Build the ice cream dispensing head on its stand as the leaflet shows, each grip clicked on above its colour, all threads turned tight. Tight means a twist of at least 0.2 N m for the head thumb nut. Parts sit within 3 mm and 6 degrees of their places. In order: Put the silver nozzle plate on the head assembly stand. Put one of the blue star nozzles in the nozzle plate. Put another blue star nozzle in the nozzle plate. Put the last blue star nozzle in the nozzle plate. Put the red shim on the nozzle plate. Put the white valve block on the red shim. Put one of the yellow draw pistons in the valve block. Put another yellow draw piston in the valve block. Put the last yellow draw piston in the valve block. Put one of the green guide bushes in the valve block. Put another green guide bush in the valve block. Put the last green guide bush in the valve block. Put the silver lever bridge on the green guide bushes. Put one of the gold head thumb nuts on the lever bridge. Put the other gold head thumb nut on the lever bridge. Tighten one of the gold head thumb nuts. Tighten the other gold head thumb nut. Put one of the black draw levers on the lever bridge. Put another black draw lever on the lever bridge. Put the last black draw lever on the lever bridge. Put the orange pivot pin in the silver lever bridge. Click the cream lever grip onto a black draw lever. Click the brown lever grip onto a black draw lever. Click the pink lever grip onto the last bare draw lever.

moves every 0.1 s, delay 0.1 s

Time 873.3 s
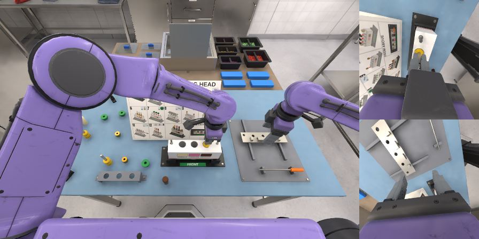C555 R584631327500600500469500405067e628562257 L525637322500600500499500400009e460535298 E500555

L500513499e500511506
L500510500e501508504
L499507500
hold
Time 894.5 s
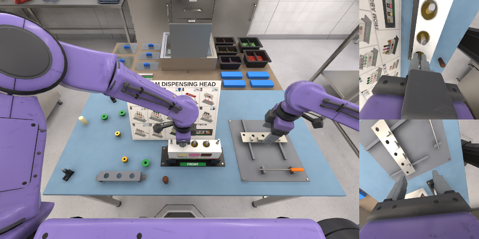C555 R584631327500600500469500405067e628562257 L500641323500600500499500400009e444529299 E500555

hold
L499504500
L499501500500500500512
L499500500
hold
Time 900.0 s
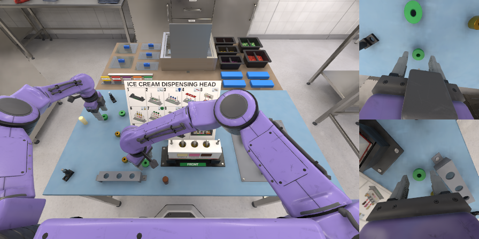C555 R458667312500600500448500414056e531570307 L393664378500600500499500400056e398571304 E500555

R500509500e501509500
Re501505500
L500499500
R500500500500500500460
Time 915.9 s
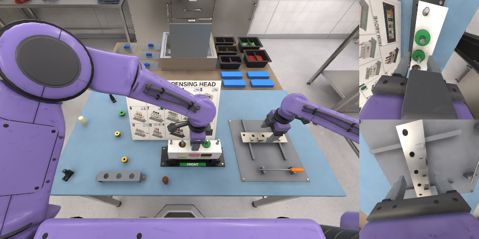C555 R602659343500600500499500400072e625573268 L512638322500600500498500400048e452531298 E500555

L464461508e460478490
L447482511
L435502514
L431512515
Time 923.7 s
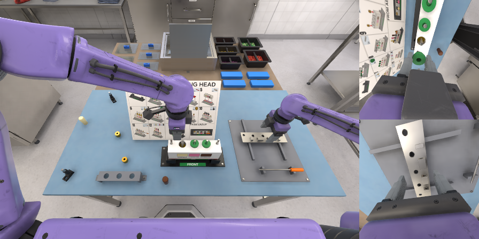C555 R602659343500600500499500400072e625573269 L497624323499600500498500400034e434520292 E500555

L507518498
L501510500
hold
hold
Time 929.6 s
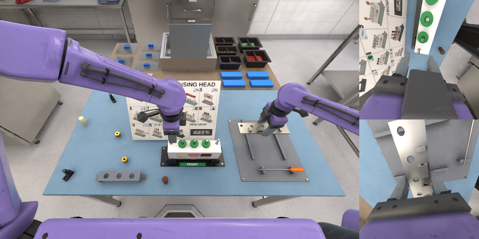C555 R589645343500600500498500400056e624569270 L488625324500600502500502400047e429519291 E500555

R428477492 L432507502
R429477487 L432507501
R430478483e479486528 L432507501e452507482
R431478480e478487527 L432507502499500501500e452510481
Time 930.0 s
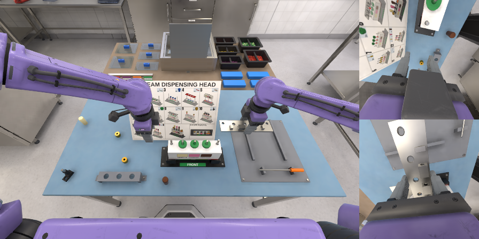C555 R566638341500600500498500400056e619564278 L466627325501600501500501400047e412519285 E500555

R432478477 L432508503e453513479
R433479475 L432508503
R434478472 L432507502
R435479470 L433507502
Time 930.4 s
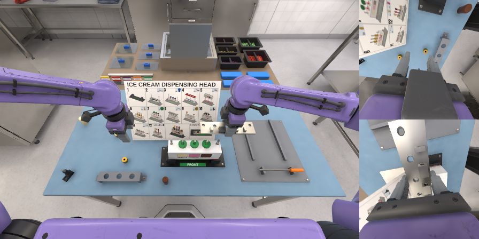C555 R543632334500600500498500400056e611559287 L444629326501600500500500400047e396523278 E500555

R436480469e462480526 L436506502e465517474
R441489471 L446506502
R448500475 L459505502
R465513482 L475503501
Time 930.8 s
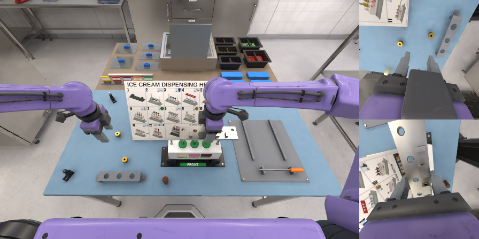C555 R522627325500600500498500400056e599552297 L424631327501600500499500400047e384529270 E500555

R481519490
R494516496
hold
R501501500
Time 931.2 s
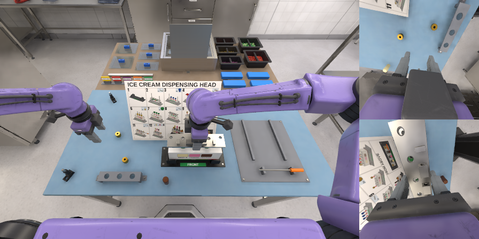C555 R513633320500600500499500400056e591553302 L417632328500600500499500400047e382531267 E500555

hold
hold
hold
hold
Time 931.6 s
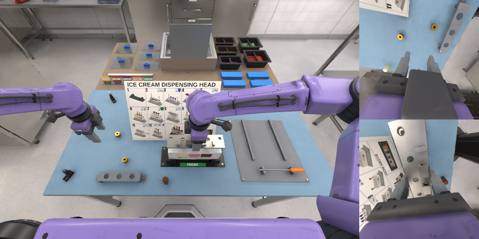C555 R513634320500600500499500400056e591553302 L417632328500600500499500400047e382531267 E500555

hold
L500499499
hold
hold
hold
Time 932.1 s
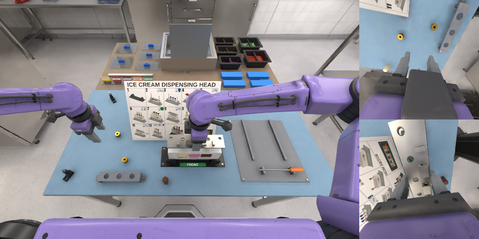C555 R513634320500600500499500400056e591553302 L417632328500600500500500400047e382530267 E500555

hold
R500501499
R500504499
R500507499e500508502
R500508499e500509502
R500511499
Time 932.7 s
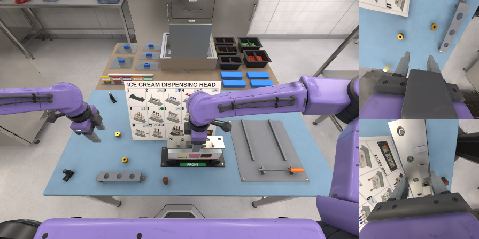C555 R513635320500600500499500400056e591554302 L417632328500600500500500400047e382530267 E500555

R500513500
R500514499
R500511499
hold
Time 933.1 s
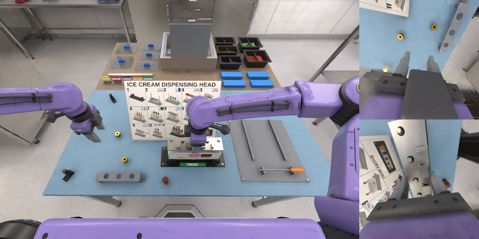C555 R513640320500600500499500400056e590558303 L417632328500600500500500400047e382530267 E500555

hold
hold
R500499499
R500501499499500500511
hold
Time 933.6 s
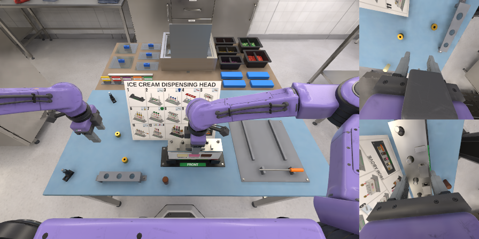C555 R513642320500600500499500400056e590558303 L417632328500600500500500400047e382530267 E500555

hold
hold
hold
hold
R500487500 L505508496
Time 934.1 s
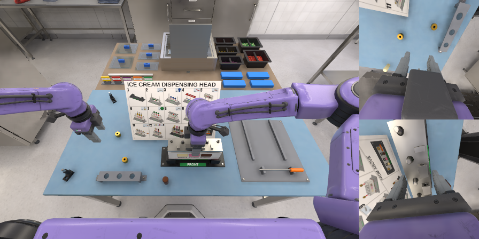C555 R513642320500600499499499400067e590559304 L417632328500600500500500400047e382530267 E500555

R502472499 L511517492
R510455499e515477486 L519530486
R522450499e525478479 L525538482
R541461498e540488470 L529544479
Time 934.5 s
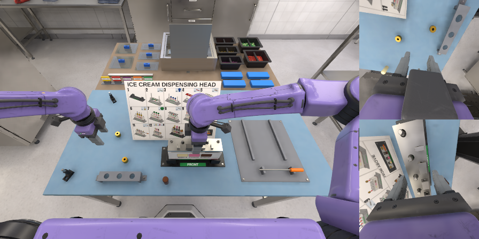C555 R514635320500600500499500400067e592554302 L420637326500600500500500400047e383531270 E500555

R558479497e551500462 L531546478
R569496495e557511455 L529546480
R573504495e557519449 L526544482
R574507495 L519538487499500499500
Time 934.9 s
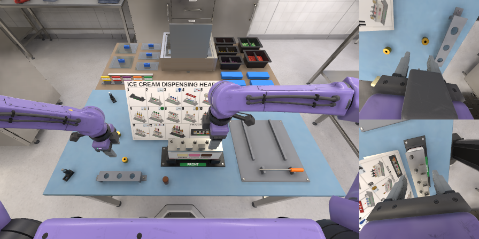C555 R529625319499600500499500400067e607552290 L429652319500600500500500400047e390533282 E500555

R573508495500500499500 L511530491
R573508495 L504518496
R573508494
R574508494
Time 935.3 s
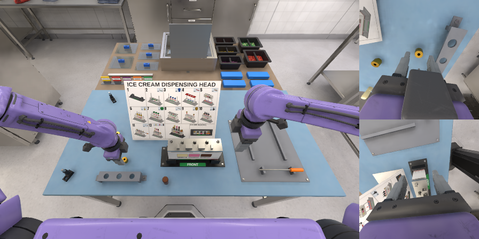C555 R553627318499600500499500400067e623560271 L434663315500600499500499400047e395537291 E500555

R574508494 L500500500
R574508495
R570508496
R559507496500500499500
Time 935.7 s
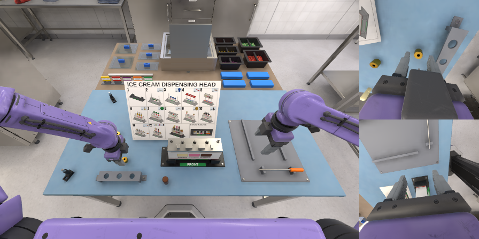C555 R578630316499600500499500400067e630570250 L434663315500600499500499400047e396538292 E500555

R546505496
R528503497
hold
R504501500
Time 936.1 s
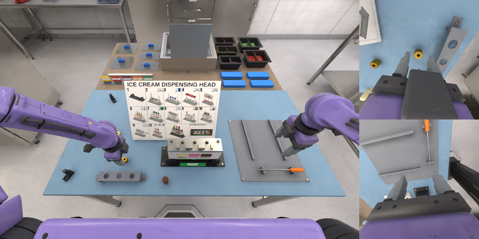C555 R594631315499600500499500400067e631577239 L434663315500600499500499400047e396538292 E500555

hold
hold
hold
L499508501501501500500e500507504
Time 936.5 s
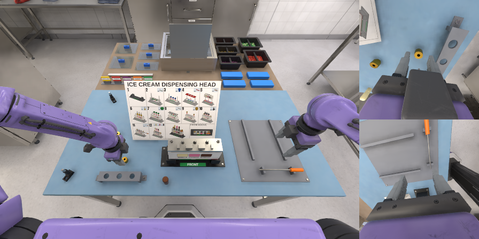C555 R596632315500600500499500400067e631577238 L434664315500600499500499400047e396538292 E500555

L498516501e502512509
L498520501e503514511
L499517500500501500500e504511510
Le503507506
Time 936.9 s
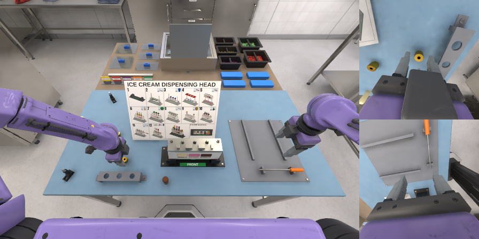C555 R596632315500600500499500400067e631577238 L434668316500600500499500400047e396541294 E500555

L500504500
hold
L500500500
hold
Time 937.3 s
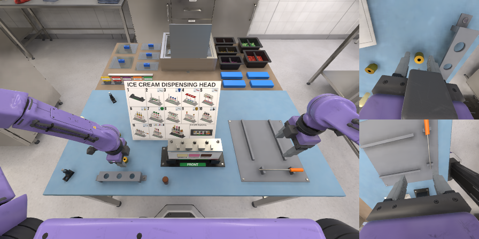C555 R595632315500600500499500400067e631577238 L434670316500600500498500400047e397543295 E500555

L500500500500500500460
L500500500500500500460
L500500500500500500464
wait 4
L500487500
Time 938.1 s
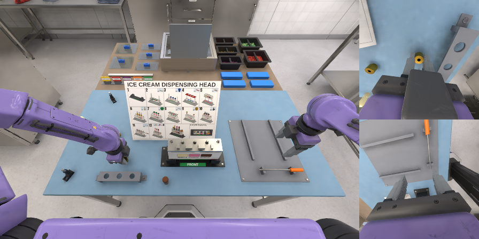C555 R596632315500600500499500400067e631577238 L434670316500600500498500400024e397543295 E500555

L501472500
L506454500e492471474
L511443500e492468469
L521438501e497468470
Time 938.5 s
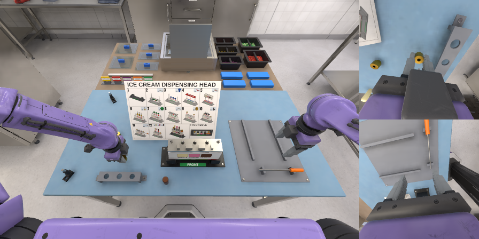C555 R596632314500600500499500400067e631577238 L434663316500600500498500400024e396537291 E500555

L531439502e505470476
L542445503e516474488
L551453504e525478498
L559463504e534482508
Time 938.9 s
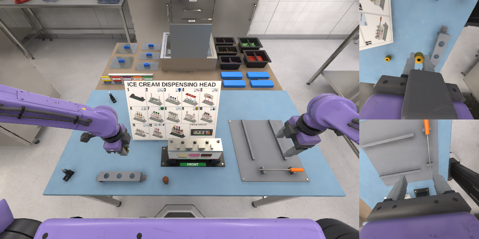C555 R596632315500600500499500400067e631577238 L443643317500600501498501400024e396527283 E500555

L564471505500499500500e541487514
L567478505e546491518
L569482505e548494519
L570485505e550497519
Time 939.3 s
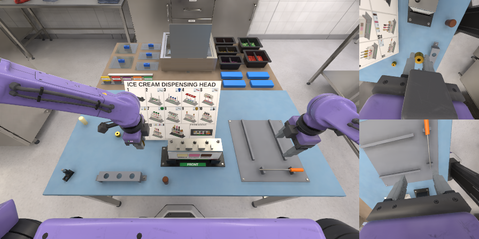C555 R595632315500600500499500400067e631577238 L463632318499600500499500400024e409521286 E500555

L571485505e550500517
L571486505
L571485505
L570485505
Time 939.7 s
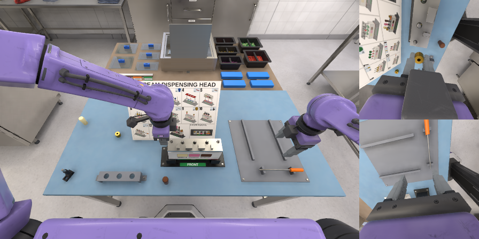C555 R595632315500600500499500400067e631577238 L486627320499600500499500400024e426521291 E500555

L570485506
L570485506
L570486506e550516505
L568489505e549520504
